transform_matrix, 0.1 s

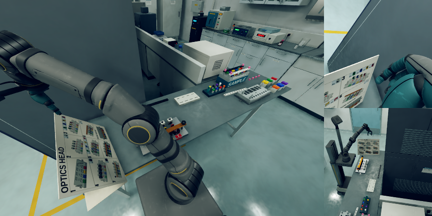R 422 349 394, -13 -7 -99, 84 52 -15, 32, tips 13 8 104, 13 70 105, 5 36 62. Base. Camera 12 125 677, 62 -32 -72, -45 -89 0
matrix: -0.521 0.843 -0.133 0.422 0.854 0.516 -0.071 0.349 0.009 -0.151 -0.989 0.394; gripper: 0.032; thumb: 0.013 0.008 0.104; index: 0.013 0.070 0.105; middle: 0.005 0.036 0.062
base: 0.000 0.000 0.000

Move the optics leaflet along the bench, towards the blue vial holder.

matrix: -0.521 0.843 -0.133 0.422 0.853 0.516 -0.070 0.348 0.010 -0.150 -0.989 0.394; gripper: 0.033
base: 0.001 0.039 0.001
